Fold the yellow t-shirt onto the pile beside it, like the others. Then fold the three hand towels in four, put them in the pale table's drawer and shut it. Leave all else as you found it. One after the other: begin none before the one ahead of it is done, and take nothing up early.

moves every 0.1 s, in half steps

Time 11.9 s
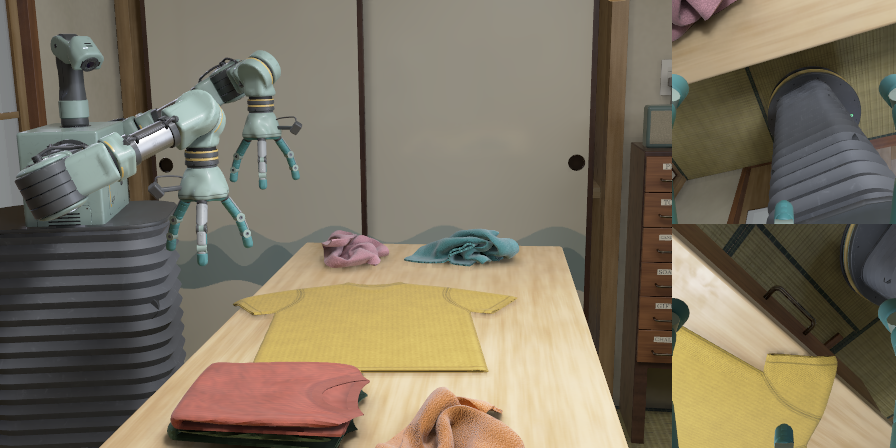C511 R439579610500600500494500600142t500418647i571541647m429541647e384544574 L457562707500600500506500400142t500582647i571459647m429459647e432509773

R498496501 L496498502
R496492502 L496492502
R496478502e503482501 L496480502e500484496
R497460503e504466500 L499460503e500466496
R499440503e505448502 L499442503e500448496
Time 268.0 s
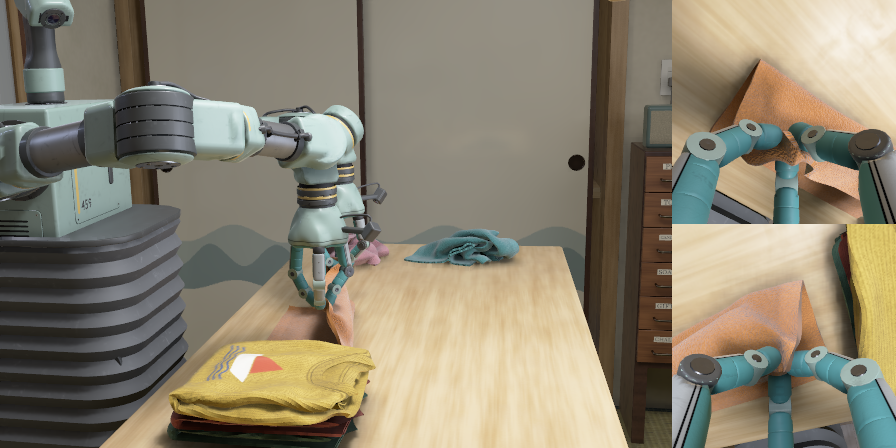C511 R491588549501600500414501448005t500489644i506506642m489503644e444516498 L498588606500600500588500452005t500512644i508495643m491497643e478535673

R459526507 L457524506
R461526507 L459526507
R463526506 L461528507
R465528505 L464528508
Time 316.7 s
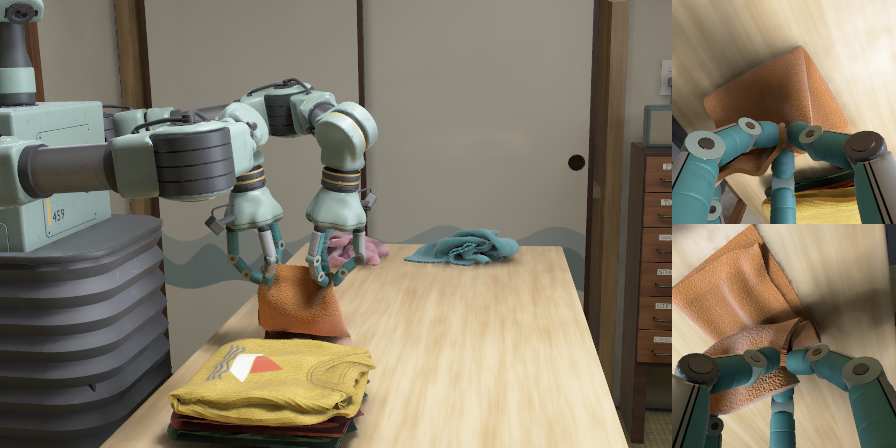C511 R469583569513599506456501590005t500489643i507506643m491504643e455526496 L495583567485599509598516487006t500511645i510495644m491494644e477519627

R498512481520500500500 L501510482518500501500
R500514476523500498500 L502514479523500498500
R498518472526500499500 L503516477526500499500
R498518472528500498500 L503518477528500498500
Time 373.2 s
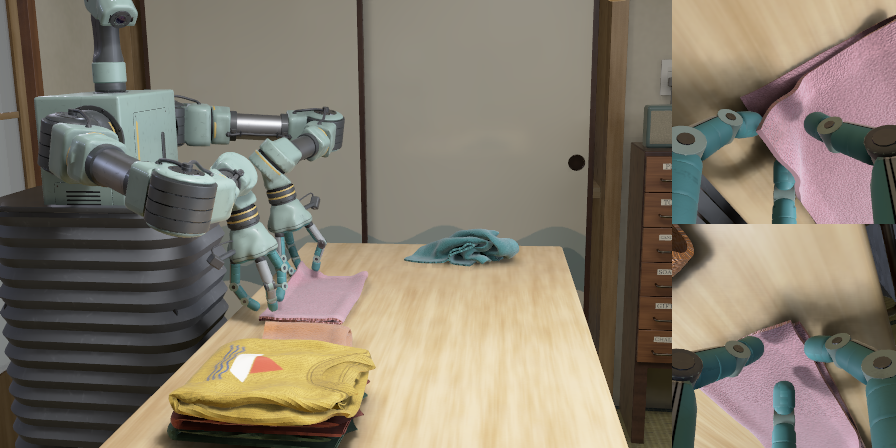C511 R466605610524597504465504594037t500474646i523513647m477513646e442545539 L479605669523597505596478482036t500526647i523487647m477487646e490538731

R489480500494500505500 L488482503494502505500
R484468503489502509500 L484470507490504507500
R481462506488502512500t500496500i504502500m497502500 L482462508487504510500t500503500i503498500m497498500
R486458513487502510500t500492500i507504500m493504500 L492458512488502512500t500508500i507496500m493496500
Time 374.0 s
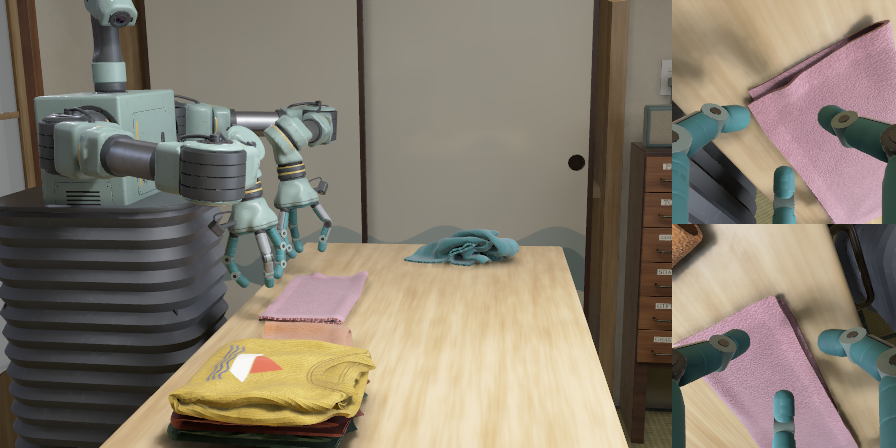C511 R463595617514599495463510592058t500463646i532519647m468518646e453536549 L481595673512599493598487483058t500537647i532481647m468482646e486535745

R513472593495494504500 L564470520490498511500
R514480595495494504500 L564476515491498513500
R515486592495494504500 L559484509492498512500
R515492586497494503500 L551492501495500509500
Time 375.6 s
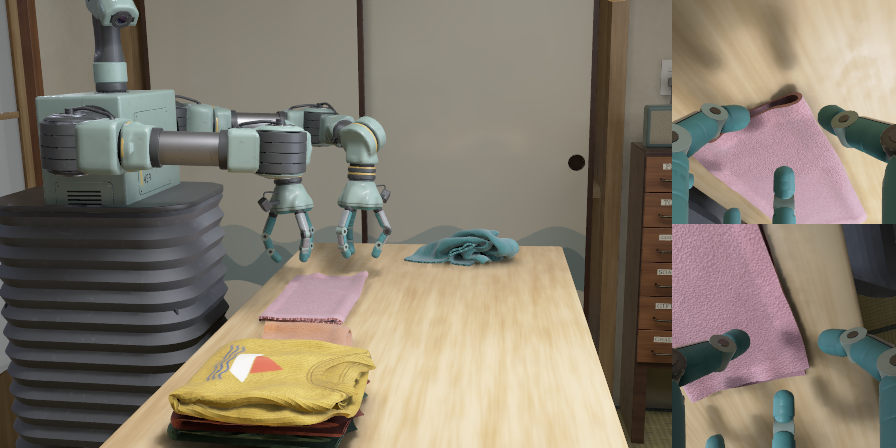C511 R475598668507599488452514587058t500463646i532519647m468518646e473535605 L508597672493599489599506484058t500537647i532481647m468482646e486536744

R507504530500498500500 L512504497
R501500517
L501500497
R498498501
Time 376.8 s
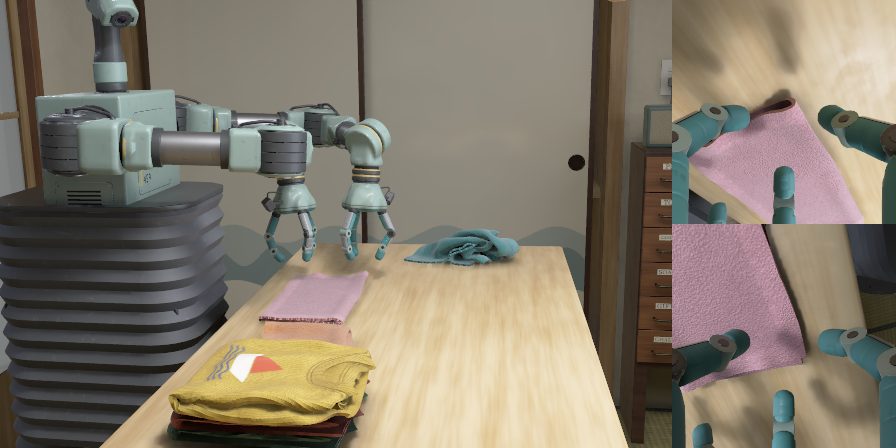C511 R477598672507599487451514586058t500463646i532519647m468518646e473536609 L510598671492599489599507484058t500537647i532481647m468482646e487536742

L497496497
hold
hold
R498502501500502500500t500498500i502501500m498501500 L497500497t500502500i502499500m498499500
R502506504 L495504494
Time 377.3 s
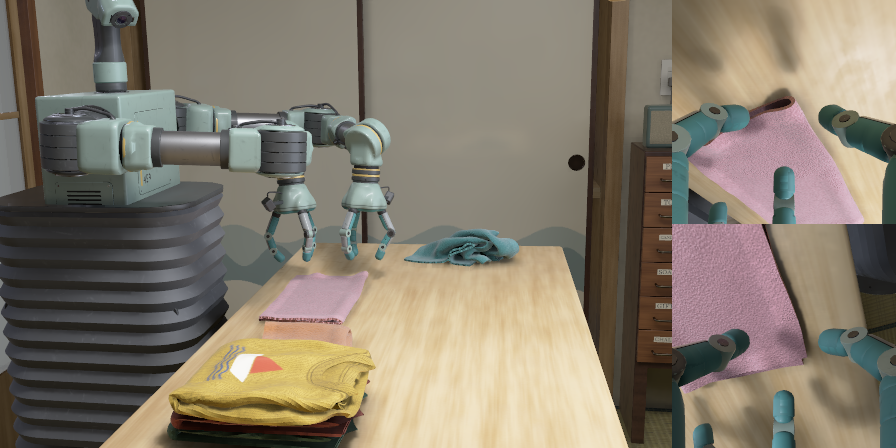C511 R477599672507599487452514586060t500462646i533519647m467519646e473536609 L510598671492599489599507484060t500538647i533481647m467481646e487536742

R503512507503504501500 L492510488m499499500
R505514511503506501500 L493514484502498499500
R504516509503508501500 L491518484
R504518509503508501500 L492520486
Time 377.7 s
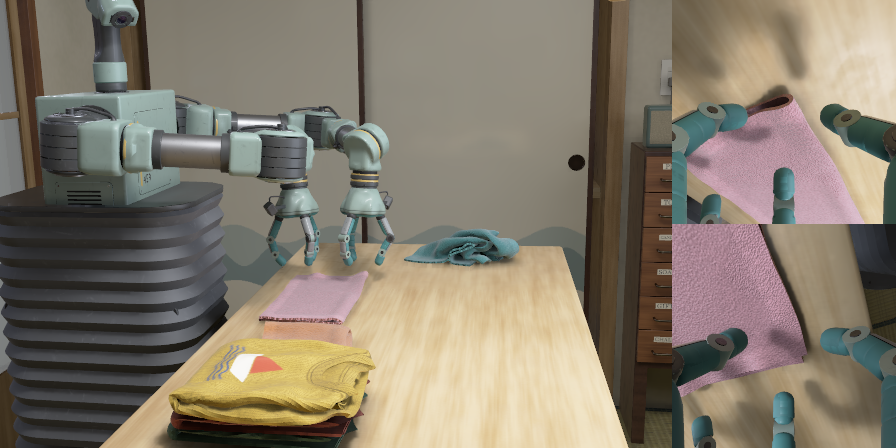C511 R478601673505599488455513588062t500461646i534520647m466519646e472538610 L509601669492599490599506485062t500539647i534480647m466481646e488538740

R502520504 L493522490
R501522502 L495522494500498500500
R500524500 L496522495
R500524500 L497522497
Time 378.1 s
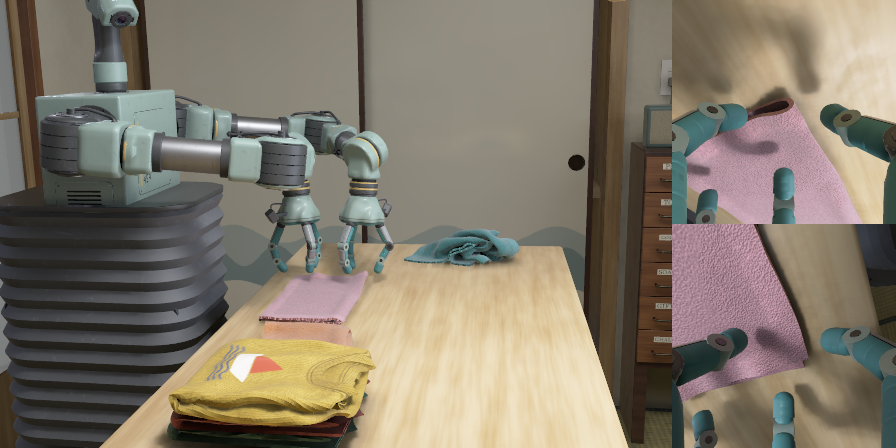C511 R478605674505599489456512589062t500461646i534520647m466519646e472541611 L509605668492599490599507486062t500539647i534480647m466481646e488541739

R497520499 L497520497
R497514499 L497514497
R497508499 L497508497
hold
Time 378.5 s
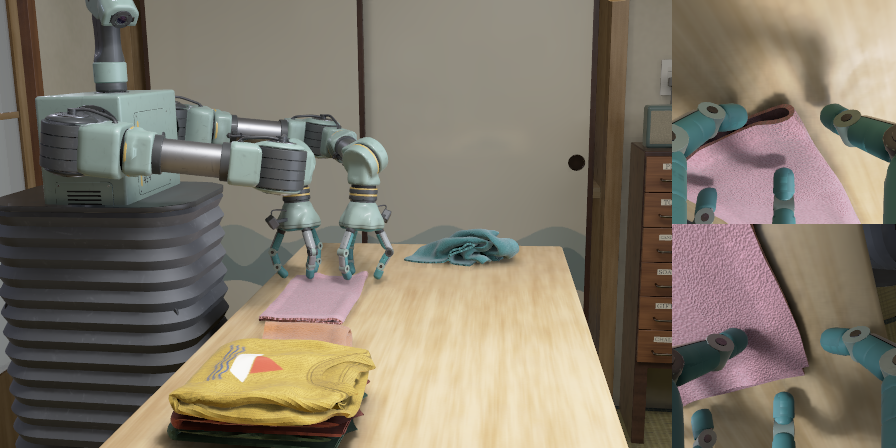C511 R478608674505599489456512589062t500461646i534520647m466519646e472543611 L509608668492599490599507486062t500539647i534480647m466481646e487543739

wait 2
L497498499
R497502499 L497504499502500499500
R499506498501500497500 L497510499
L497512499
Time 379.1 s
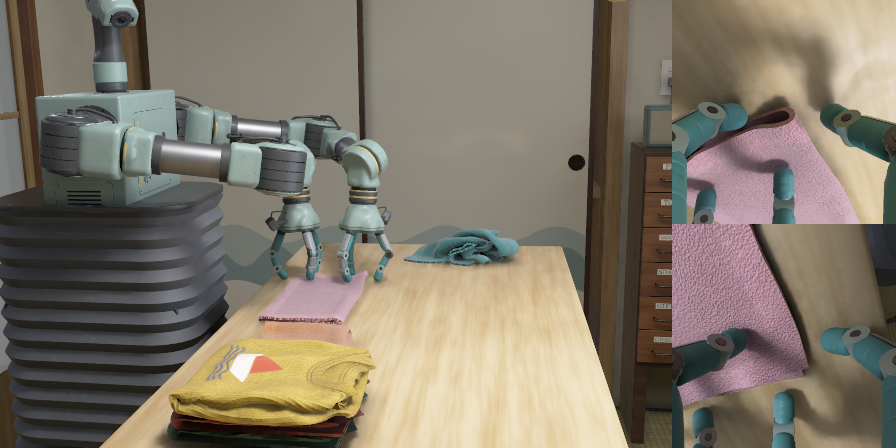C511 R479609674506599489456512589062t500461646i534520647m466519646e472544611 L509609668492599491599506486062t500539647i534480647m466481646e487543739

R497500497 L497508497
R497498497500500500500 L497506497
L497504497
R499502498
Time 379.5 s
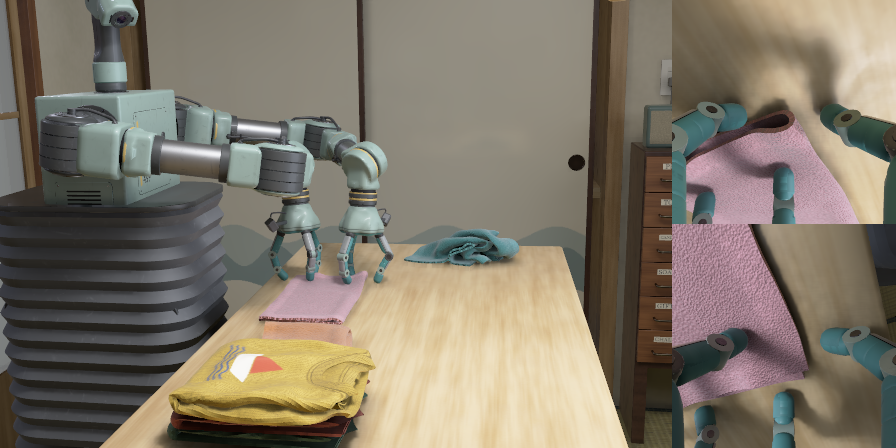C511 R478609674506599489456512589062t500461646i534520647m466519646e472544611 L509610668492599491599506486062t500539647i534480646m467480646e487544738

R499504498
R499504498
R499504498 L497502499t500498500i498502500m501501500
R498504496t500504499i495497499m505497499 L497502497t500495499i494504499m506504499
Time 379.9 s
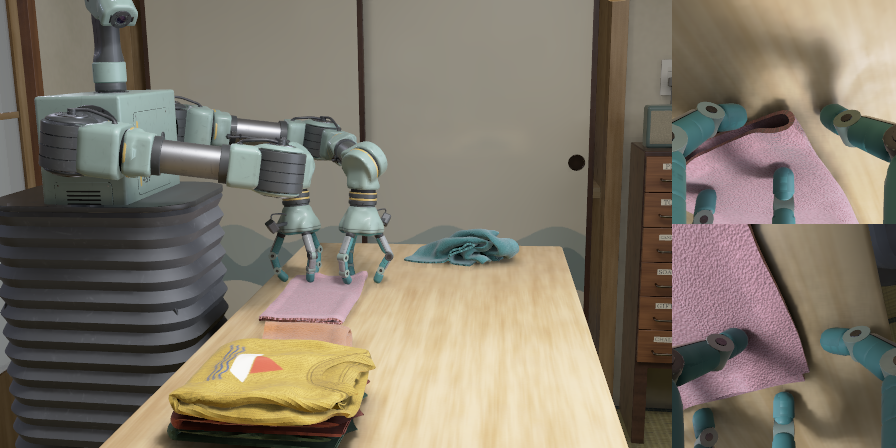C511 R478610674506599489456512589062t500461646i534519646m466519646e472545611 L509610668493599491599506486061t500538647i534480646m467481646e487544738

R500502496499500498500t500509498i488493497m511494497 L496502495498500501500t500489498i487508497m513508497
Rt500516496i479488494m520489494 Lt500482495i478513492m522513492
R502500495497500497500t500517495i479488492m520489492 L494500496498500501500t500479493i476514489m525515489
R500498496t500518494i480489491m520488491 L494498496498500501500t500505502i506496503m494497503
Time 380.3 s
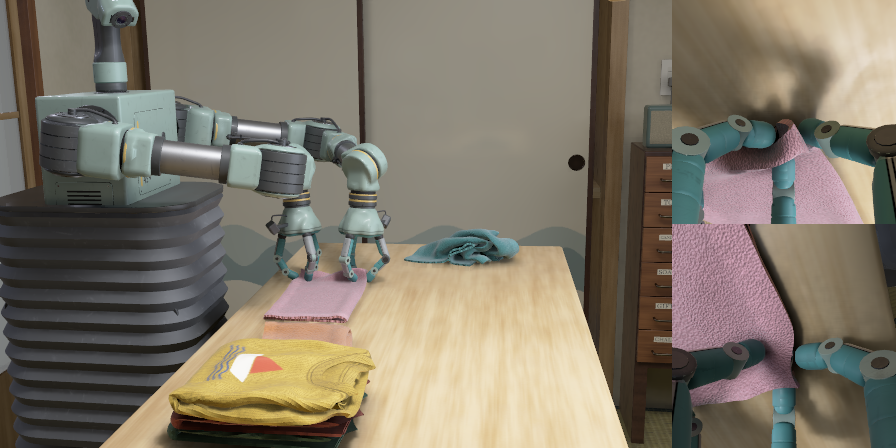C511 R479611673506599488456513589019t500478642i513508640m486508640e472545611 L508611667492599490599507486014t500518641i512494639m488493640e487544738

R498498495t500510498i491495497m510494497 L494498496496500502500t500510504i514492507m486492507
R498498495497500499500t500503501i500499502m500500503 L493500494t500511505i518489508m482490508
R499500494497500499500t500501502i503500503m495503505 L493504494496500502500i505497502m493496503
R501502493497500497500t500498502i505501503m493504504 Lt500497499i495503499m506504498
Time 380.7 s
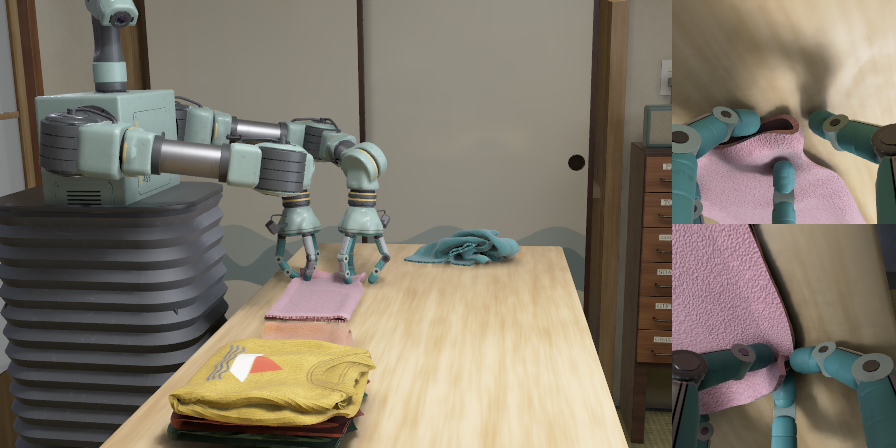C511 R479611673507599487456515589014t500482643i511508642m489507641e472544611 L508610667492599488599507486044t500529646i526486646m473484647e487545739

R501502493497500497500t500495503i508503504m491505505 L494506496497500503500t500491497i487507496m516509494
R501502493497500497500t500492504i510505505m490505505 L493504494497500503500t500484494i478512490m524514489
R501500493495500498500t500495503i507503504 L493500494495500504500t500481492i475514486m525515485
Rt500496502i504502502m493503503 L496498495t500486495i483509491m517510491
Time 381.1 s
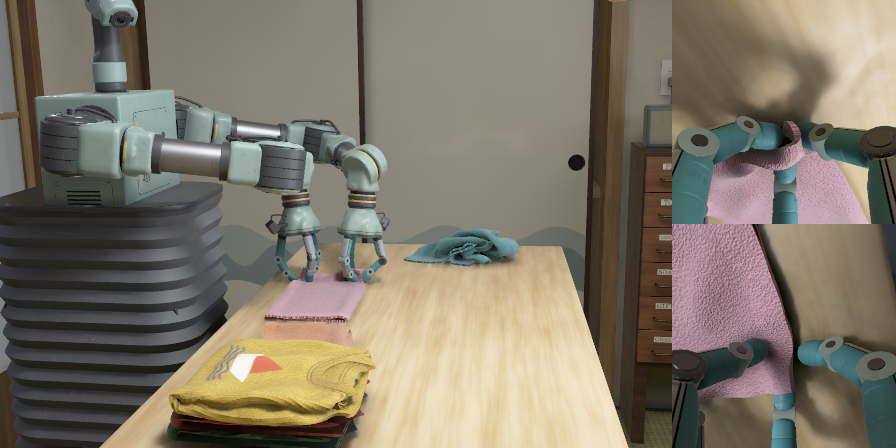C511 R480611672508598484456518588026t500477646i518511645m483510645e472543612 L507611666490598486599508486008t500515641i510497639m490496640e487546739

R499502494495500498500t500498501m495503503 L496500495495500504500t500495499i492502498m508504497
R499502494495500498500t500504499i497497499m503498500 Lt500500501i498498502m502500501
R501502493494500496500t500511496i489493495m510494496 L496502495495500504500t500500501m502500501
R501502493494500496500t500518492i480488489m519489490 L496502495495500504500t500496499i494501499m506502499
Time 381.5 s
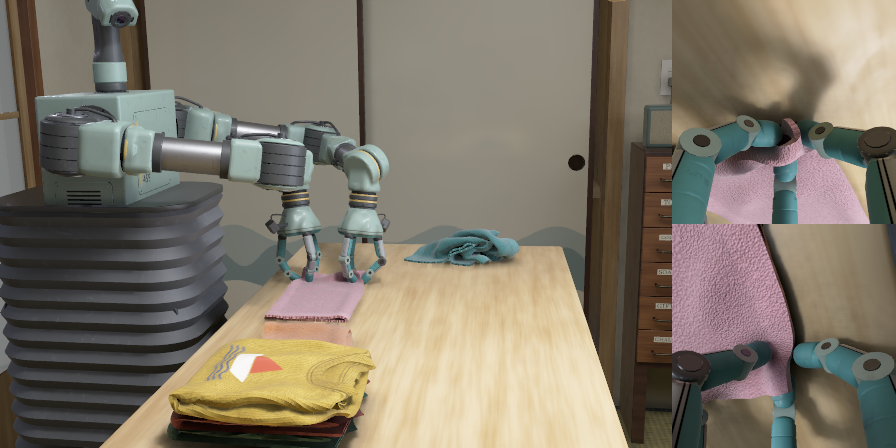C511 R480611671510598481457521588015t500482645i513508644m488507643e472542613 L507611665488598484598510486010t500516643i511496642m490495642e487547739

R499500494494500496500t500520490i477487485m522487486 L493502494494500505500t500492497i490504496m510504496
R498498496492500497500t500519490i480486486m517490488 L493502494494500505500t500488495i485507492m515508492
R498500496t500519490 L493502494494500505500t500486493i482508489m517509489
R500500496495500498500t500519490 Lt500484491i479509486m520511486
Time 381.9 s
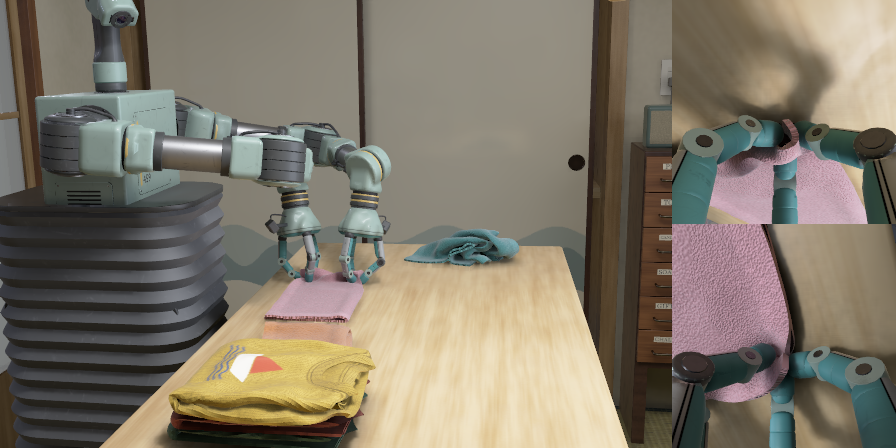C511 R480611671511597477457525587005t500484644i506507641m494502639e472541615 L506611665485597480598512485007t500514643i511497642m491496642e486548740

R499500494m515493491 L493502494
Ri484488489 Lt500484492
Rt500519489m516492490 Li479509487
R498500496
Rt500520489i483487487 Lt500484491
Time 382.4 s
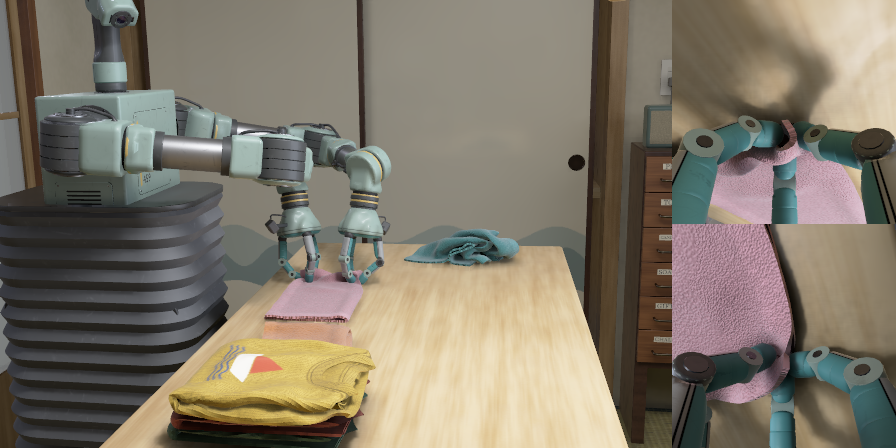C511 R480611670512596476457526586004t500485645i506506641m494502640e472541615 L506611664485597479598513485006t500513643i510497642m491496642e486548740

R499502498 L497504497i478510486m521511485
hold
Rm517492489
L497502497
hold
hold
L497504497
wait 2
R498494496 L497498497
R498488496 L496492495
R498476495 L496480495
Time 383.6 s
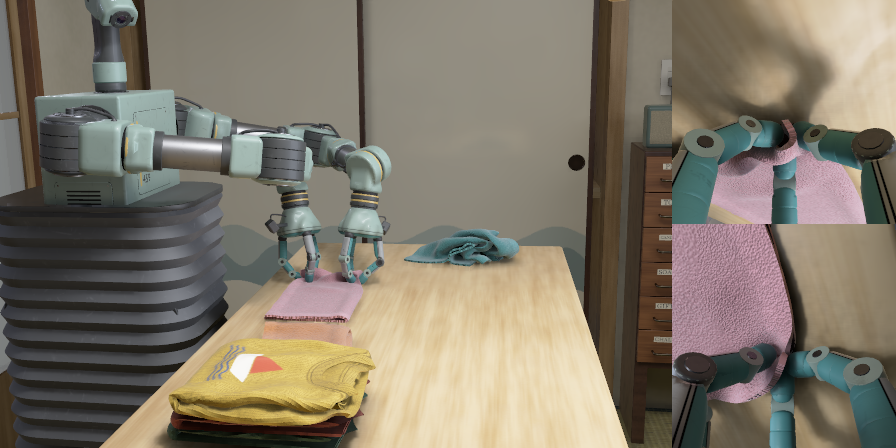C511 R480611670512596476457526586004t500485645i506506641m494502640e472540615 L506611664484597480598513485006t500513644i510497642m491496643e486548740

R495466494 L497468493
R494458492502500499500t500520489 L499458492502500499500t500489494i484507491m515508490
R493452490504500498500i484490488 L497454488504500498500t500495498i491502497m508504496
R494450487508500499500m517491488 L495452485508500499500i492502497m507503496
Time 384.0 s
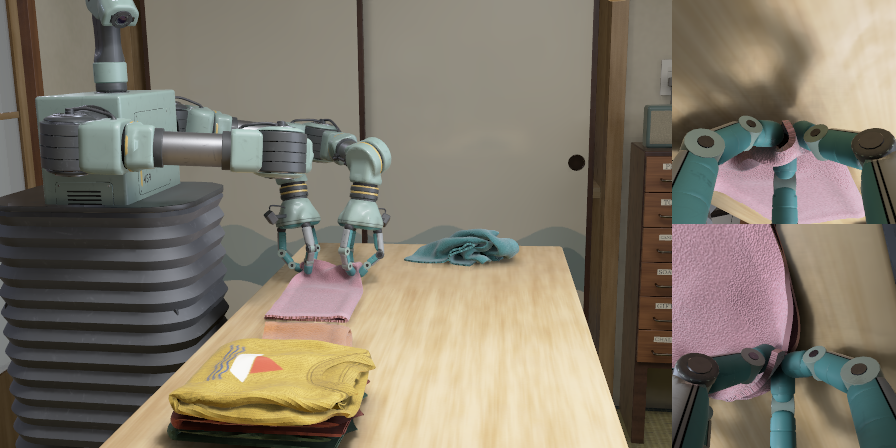C511 R480605669512597477457526587002t500486645i505504641m494503641e472536613 L506605663485597480598513485007t500514644i510497643m491496643e487545739

R492450482510500498500i483489488 L496450482510500498500
R492452477511500500500 L496452477511500500500m508504496
R491454475511500500500t500520488 L496452476512500497500i491503496
R490458474514500498500m518490487 L494456472514500498500
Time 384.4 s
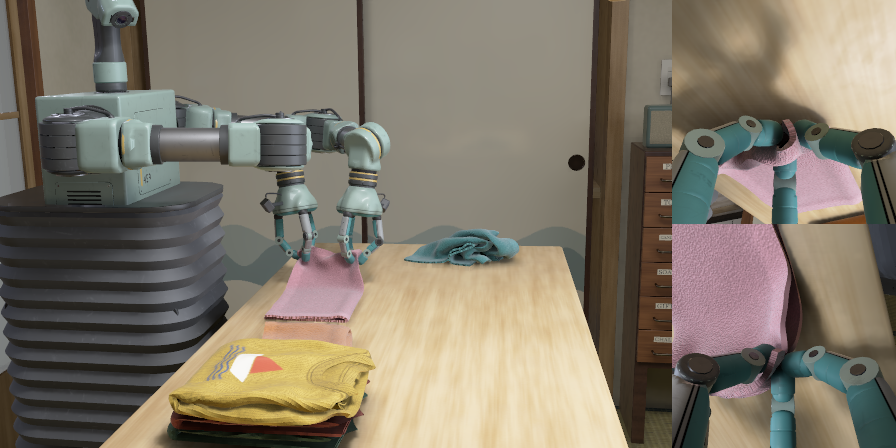C511 R479597666513598483457521588002t500486645i505504641m494503641e473532607 L506598660485598486598513486008t500515645i511496643m491496644e489538734

R491460471518500496500i483489487 L493458470518500496500
R490460467520500495500 L493460466521500497500t500493497
R490462463521500497500 L492462464520500495500
R490464463521500497500 L492464464520500495500
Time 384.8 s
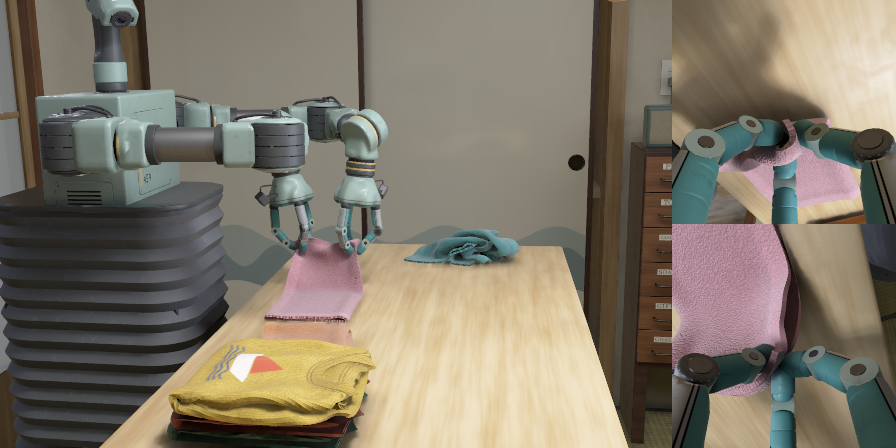C511 R478591662515599493458513590002t500486645i505504641m494503641e472531596 L505591656487599496598512487008t500515645i511496644m491495644e491531725

R491468467518502496500 L491468467518500496500i490503496m509504496
R493474475514502498500 L492472473516500497500
R494480481510500498500 L494478481512500497500t500493497
hold
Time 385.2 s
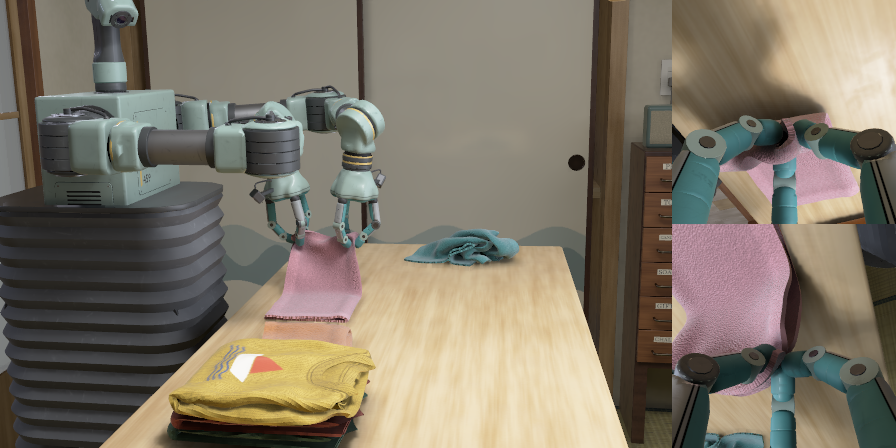C511 R477587657517599502458505591002t500486645i505504641m494503641e471532586 L504587651489599506599511489008t500515645i511496644m491496644e492525716

L498492496t500492497m509505495
Li489504495
hold
Lt500492496m510505495
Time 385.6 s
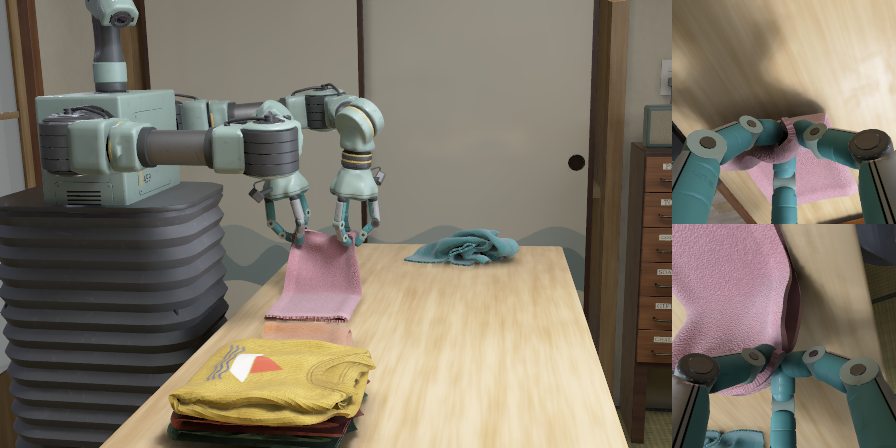C511 R477586657517599503458504591002t500486645i505504641m494503641e470532585 L504586651490599507599511489008t500514646i511496645m491495644e492524714

hold
hold
Li488504494
hold
R498498501
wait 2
B500496500
B501483500
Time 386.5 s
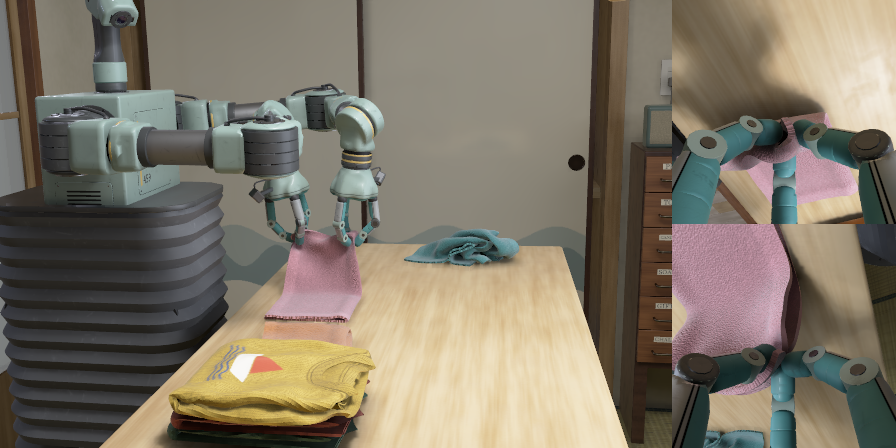C511 R477586656517599503458504591002t500486645i505504641m494503641e470532585 L504586650490599506599511489007t500514645i511496645m491495644e492524714

R497496497502500499500 L497498497 B501467500
B501453500
B501449499
B502454499
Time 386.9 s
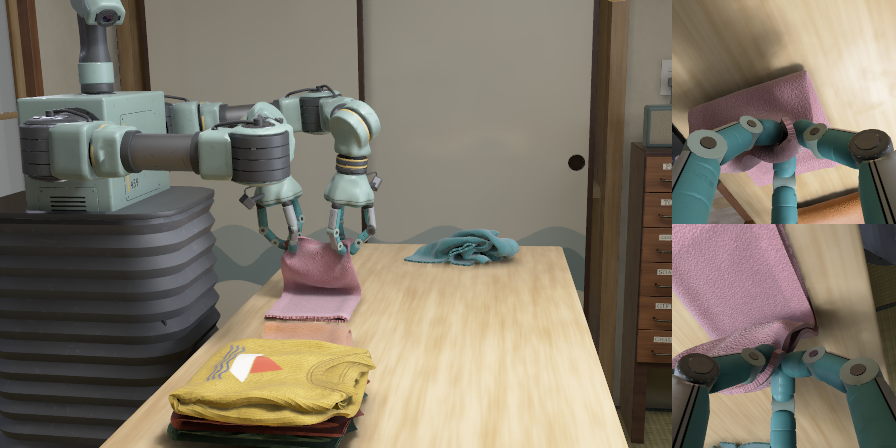C511 R474586637517598504458503591002t500486645i505504641m494503641e468532568 L501586630490599507599511488007t500514645i511496645m491495644e489524697

R498498505 B501468499
L502498519498500501500 B500486500
hold
hold
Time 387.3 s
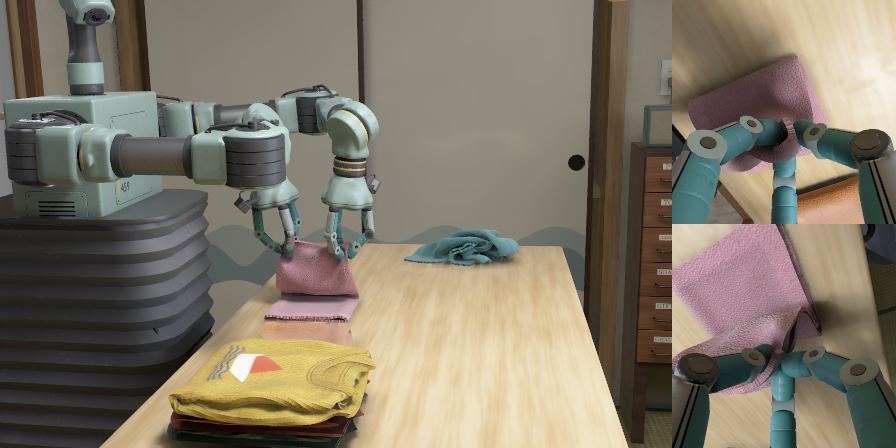C511 R473586633517598504458504591002t500486645i505504641m494503641e467532562 L501586627490599507599511488007t500514645i511496645m491495644e488524691

hold
hold
hold
hold
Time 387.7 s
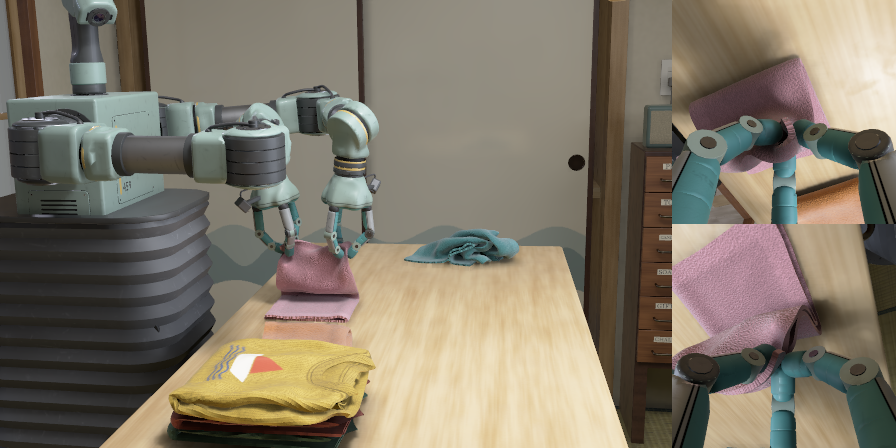C511 R473586632517598504458504591002t500486645i505504641m494503641e467532561 L500586626489599507599511488007t500514645i511496645m491495644e488524690

L498498501
hold
hold
hold
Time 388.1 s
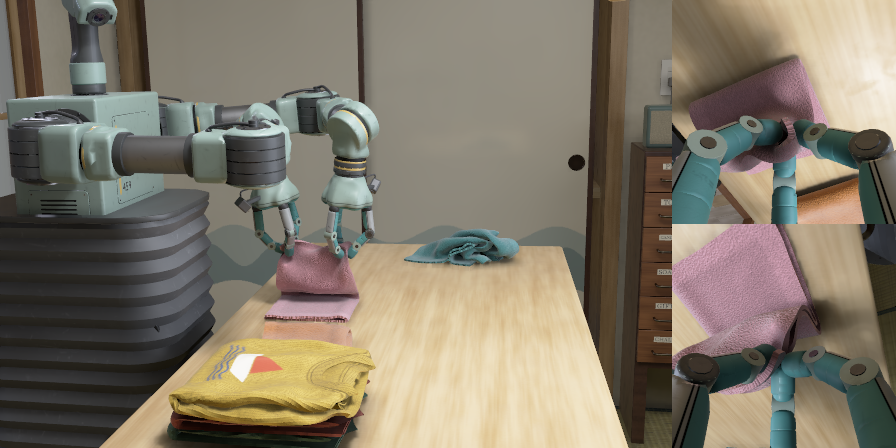C511 R473586633517598504458504591002t500486645i505504641m494503641e467532561 L501587627490599507599511488007t500514645i511496645m491495644e488524690

hold
hold
R498498501 L498498501
R498498505 L499498507 B500497500
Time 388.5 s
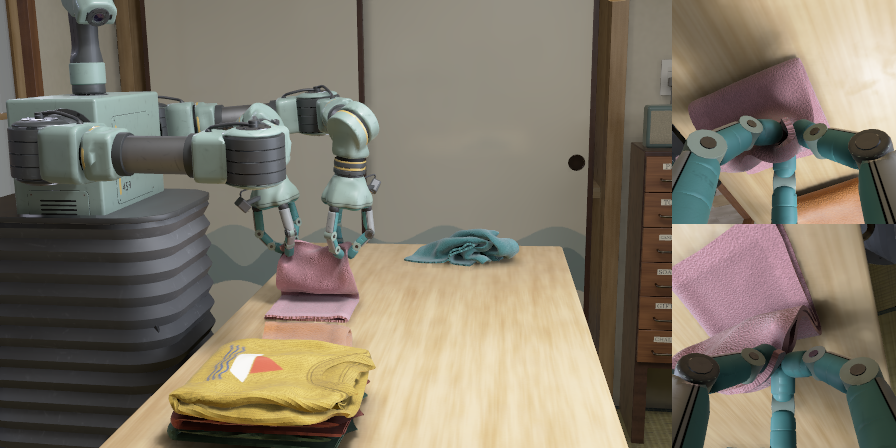C511 R473586633517598504458504591002t500486645i505504641m494503641e467532561 L501587626490599507599511488007t500514645i511496645m491495644e488524690

R499498512 L499498513 B500495500
R500498515 L501496517 B500492500
R502498519 L500496520 B500490500
R503496525 L503496525 B500487500
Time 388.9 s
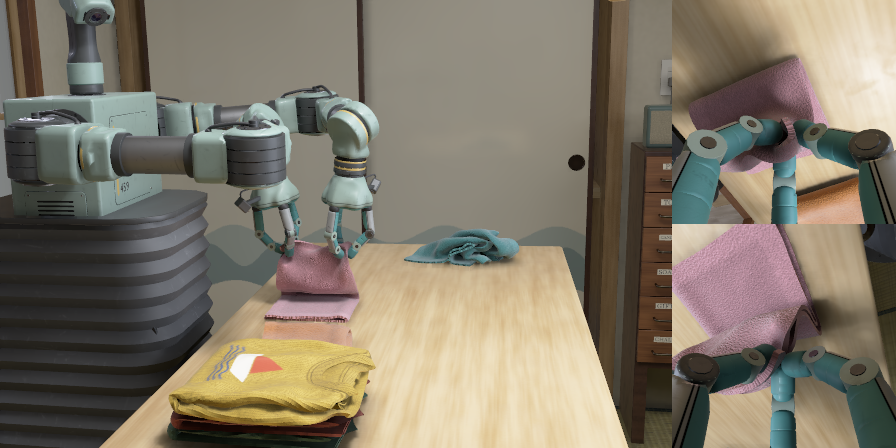C511 R473586632517598504458504591002t500486645i505504641m494503641e467532561 L500586626490599507599511488007t500514645i511496645m491495644e488524690

R502496530 L502498530 B500485500
R502496534 L504498533 B500484500
R503498536 L503498536 B500484500
R504498538 L504496538 B500484500
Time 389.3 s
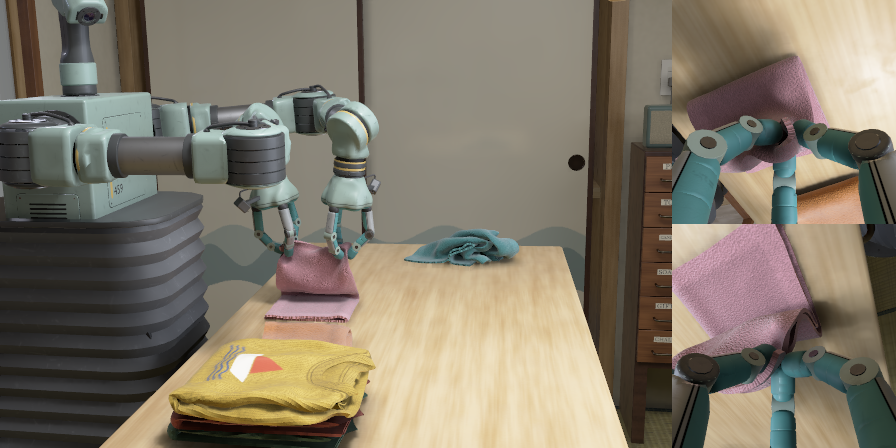C511 R473586632517598504458504591002t500486645i505504641m494503641e467532560 L500587625490599507599511488007t500514645i511496645m491495644e486524689

R504498538 L504496538 B500483500
R504498538 L503496536 B500484500
R503498531 L503498531 B500485500
R502498530 L502498530 B500487499
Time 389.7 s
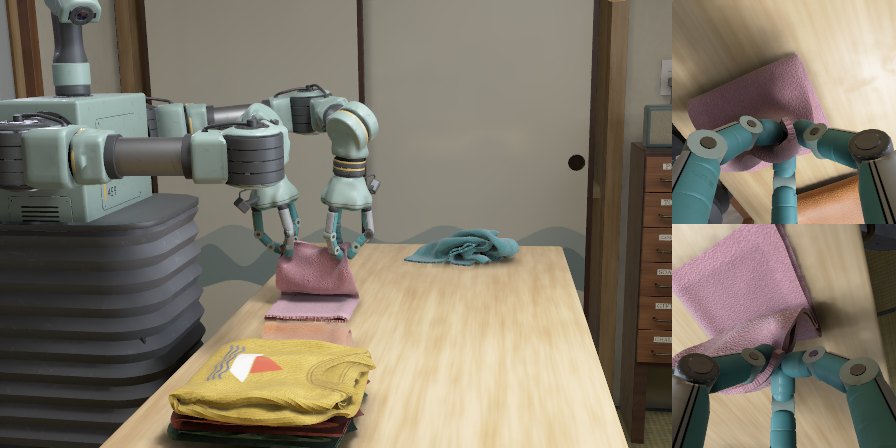C511 R473586631517598504458504591002t500486645i505504641m494503641e466532560 L500587625490599507599511488007t500514645i511496645m491495644e484524688

R503496525 L503498527 B500489500
R501496522 L501496522 B500492500
R500496515 L500496515 B500494500
R500498511
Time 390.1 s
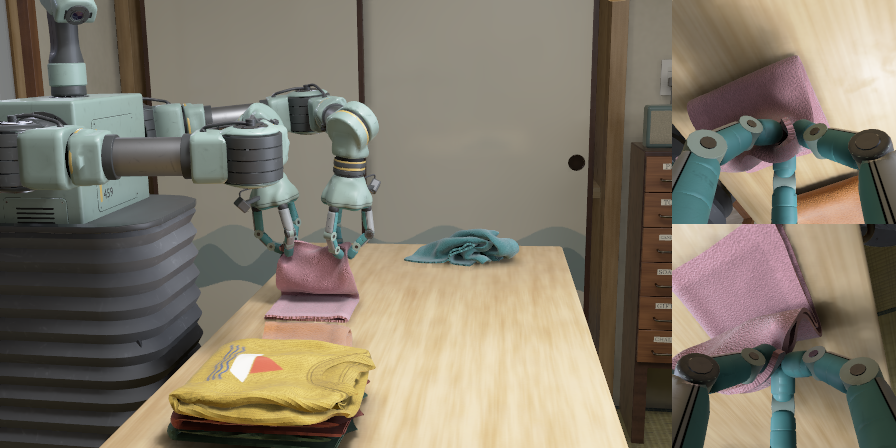C511 R473586632517598504458504591002t500486645i505504641m494503641e466532560 L500586626490599507599511488007t500514645i511496645m491495644e483523688

L498498505
hold
hold
hold
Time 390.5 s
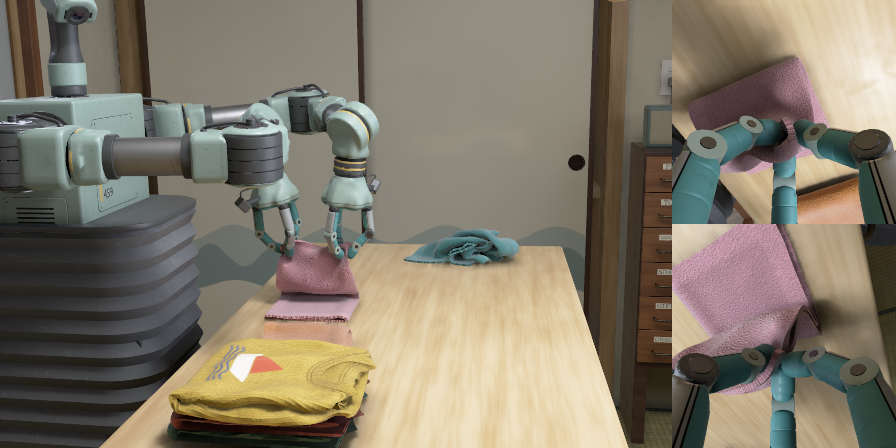C511 R473586632517598504458504591002t500486645i505504641m494503641e465532560 L500587626490599507599511488007t500514645i511496645m491495644e483523688

hold
hold
R498498495504500498500 L496498495504500498500
R497500493506500499500 L498500495508500499500
R495502489513500499500 L495500489512500497500
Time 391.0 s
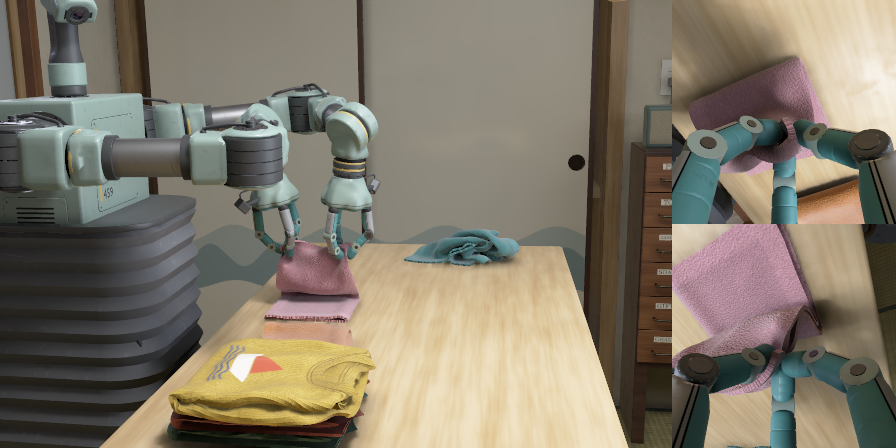C511 R473586632518598506458502591002t500486645i505504641m494503641e465532559 L500587626490599509599511489007t500514645i511496645m491495644e483523687

R493504485516500497500 L496502486516500497500
R494506481522500495500 L495504480522500495500
R494506481526500495500 L495506478526500495500
R493508479526500495500 L494506476528500494500
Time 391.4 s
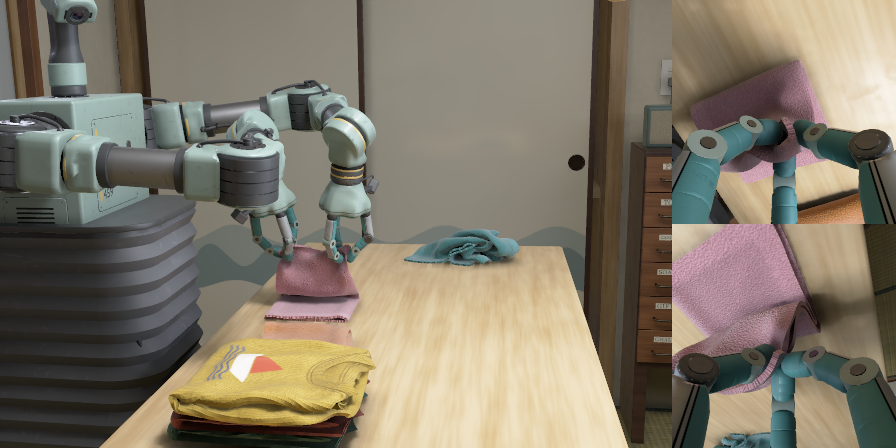C511 R473588630520596518458492590002t500486645i505504641m494503641e464538551 L500588623492597521599510490007t500514645i511496645m491495644e484521679

R493508479529500496500 L494506476528500494500
R492510477526500495500 L495508478528500494500
R492510477528500494500 L495508478528498494500
R494512476526500495500 L495510478528500494500
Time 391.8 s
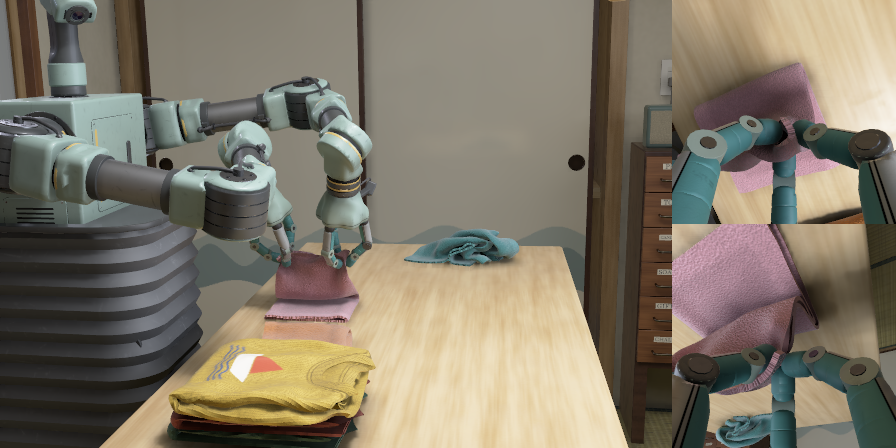C511 R472589626523592532458479588002t500486645i505504641m494503641e461547541 L500590620495593536599508492007t500514645i511496645m492495644e484518667

R495514478528500494500 L495510478528500494500
R495516478529500496500 L495514478526500495500
R493518479529500496500 L496516477526500495500
R493518479529500496500 L496518477526500495500
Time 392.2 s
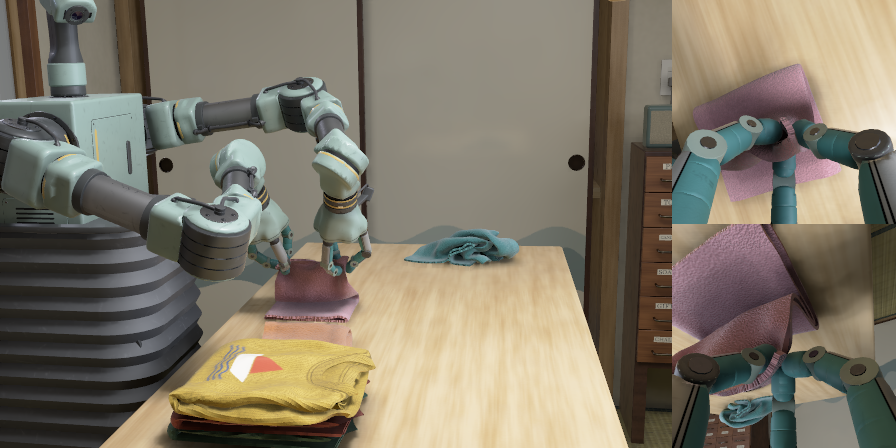C511 R471592623525585547457467584002t500486645i505504641m494503641e455558530 L499592617498587550600506493007t500514645i511496645m492495644e483518654

R493520479526500495500 L496520477528500494500
R494518481526500495500 L495520480526500495500
R494516483522500495500 L496518482524500496500
R496512486518500496500 L496512486518500496500
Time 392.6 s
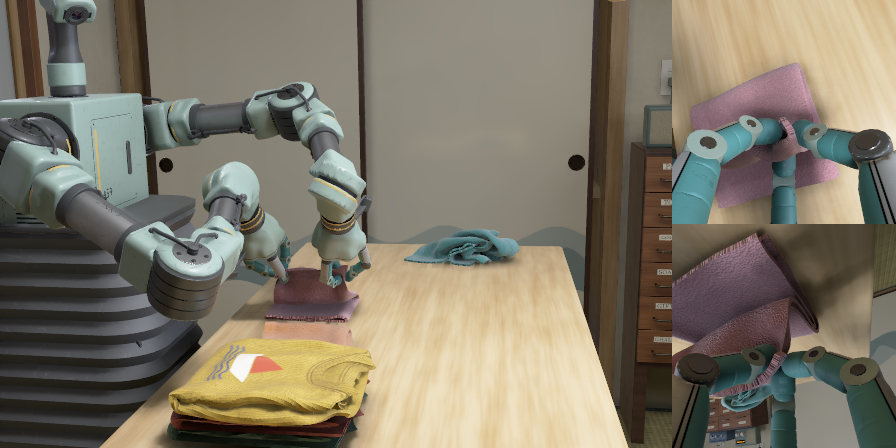C511 R471595620528576558456456578002t500486645i505504641m494503642e445569521 L499595614500578563600505494007t500514645i511496645m492495644e480520640

R497508493512500497500 L499506492512500497500
R497504497508500499500 L498502496
hold
L497498503502500499500
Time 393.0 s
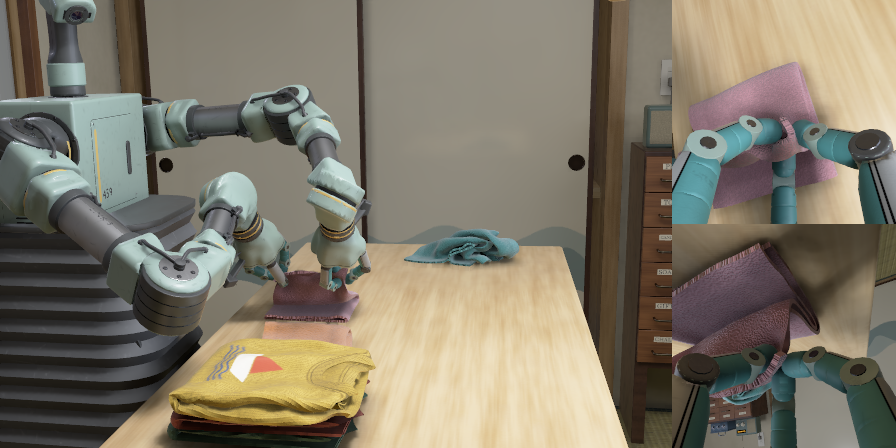C511 R470596619528573562455453576002t500486645i505504641m494503642e441573518 L499596612501576565600504494007t500514645i511496645m492495644e478522635

L497498503
hold
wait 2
L499498503
R498498505 L498498505
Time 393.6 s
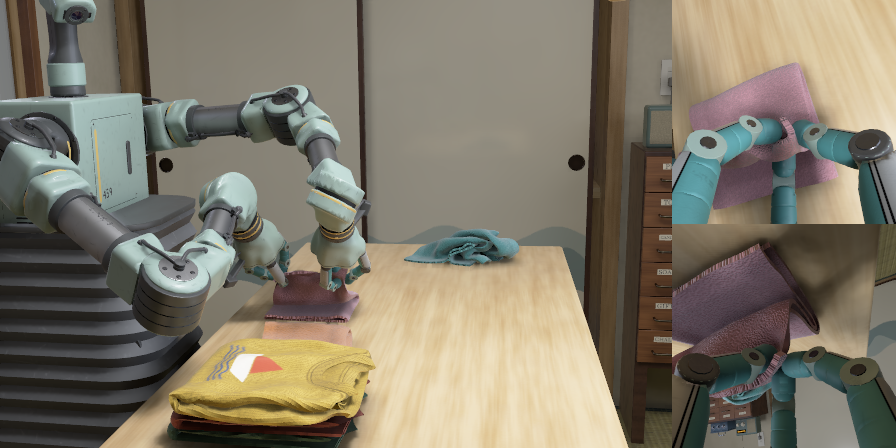C511 R470596619528573562455453576002t500486645i505504641m494503642e441573518 L499596613501575566600504494007t500514645i511496645m492495644e478522635

L499498507
hold
L500498504
hold
